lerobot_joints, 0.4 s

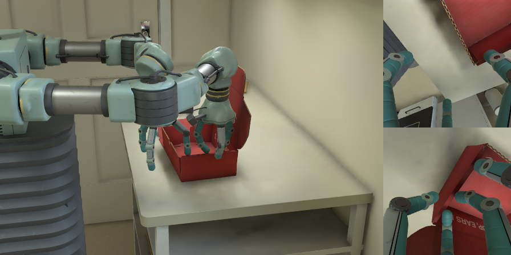R joints 91 25 -88 79 -122 108 108, 576 -116 86, 1 8 -100, -3 100 8, 30, tips 0 -24 146, 20 12 147, -19 11 144. L joints 88 -3 -84 91 -133 117 56, 428 -112 84, 4 -1 -100, 100 3 4, 121, tips 0 71 146, 58 -34 146, -58 -34 146. Torso joints 339. Base. Camera 257 -1328 641, 19 91 -37, 98 -21 0
{"right_j1.pos": 91.1, "right_j2.pos": 24.6, "right_j3.pos": -88.0, "right_j4.pos": 78.5, "right_j5.pos": -121.6, "right_j6.pos": 107.7, "right_j7.pos": 107.8, "right_grip.pos": 21, "right_thumb_x.pos": 0.0, "right_thumb_y.pos": -24.2, "right_thumb_z.pos": 146.4, "right_index_x.pos": 20.4, "right_index_y.pos": 11.6, "right_index_z.pos": 146.7, "right_middle_x.pos": -18.6, "right_middle_y.pos": 10.7, "right_middle_z.pos": 143.8, "left_j1.pos": 88.3, "left_j2.pos": -2.8, "left_j3.pos": -84.5, "left_j4.pos": 90.7, "left_j5.pos": -133.2, "left_j6.pos": 116.8, "left_j7.pos": 55.9, "left_grip.pos": 85, "left_thumb_x.pos": 0.0, "left_thumb_y.pos": 71.1, "left_thumb_z.pos": 145.9, "left_index_x.pos": 58.2, "left_index_y.pos": -33.8, "left_index_z.pos": 146.5, "left_middle_x.pos": -58.0, "left_middle_y.pos": -33.6, "left_middle_z.pos": 146.4, "t1.pos": 338.9, "forward.pos": 0.0, "left.pos": 0.0, "turn_left.pos": 0.0}

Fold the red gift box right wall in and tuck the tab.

{"right_j1.pos": 91.7, "right_j2.pos": 24.4, "right_j3.pos": -88.6, "right_j4.pos": 78.1, "right_j5.pos": -121.1, "right_j6.pos": 108.9, "right_j7.pos": 107.2, "right_grip.pos": 23, "right_thumb_x.pos": 0.0, "right_thumb_y.pos": -24.0, "right_thumb_z.pos": 146.5, "right_index_x.pos": 20.8, "right_index_y.pos": 11.2, "right_index_z.pos": 146.7, "right_middle_x.pos": -22.9, "right_middle_y.pos": 12.7, "right_middle_z.pos": 148.3, "left_j1.pos": 89.0, "left_j2.pos": -3.2, "left_j3.pos": -83.6, "left_j4.pos": 88.8, "left_j5.pos": -129.2, "left_j6.pos": 118.9, "left_j7.pos": 53.8, "left_grip.pos": 74, "left_thumb_x.pos": 0.0, "left_thumb_y.pos": 46.2, "left_thumb_z.pos": 149.0, "left_index_x.pos": 58.4, "left_index_y.pos": -34.1, "left_index_z.pos": 146.4, "left_middle_x.pos": -58.3, "left_middle_y.pos": -33.8, "left_middle_z.pos": 146.4, "t1.pos": 338.1, "forward.pos": -0.1, "left.pos": 0.0, "turn_left.pos": 0.0}
